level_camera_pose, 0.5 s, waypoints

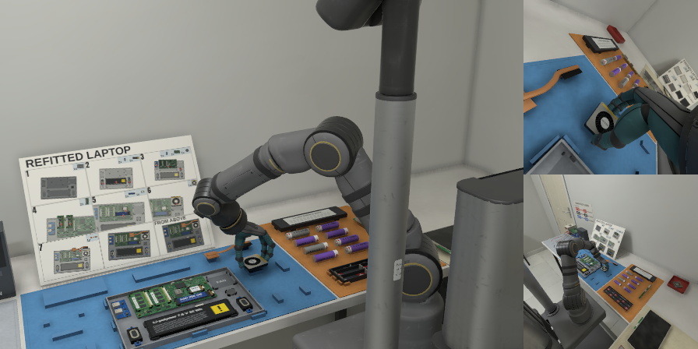R -34 606 1114, 1 100 0, 84 -1 54, 48, tips 13 9 105, 18 70 105, 3 69 105. Base. Camera 637, -1 34 94, 100 2 0
R491652529501600500584499554048t500500500i500500500m500500500 B500500500

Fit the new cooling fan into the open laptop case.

R486648524501600501550499587033t500508499i500496500m500496500
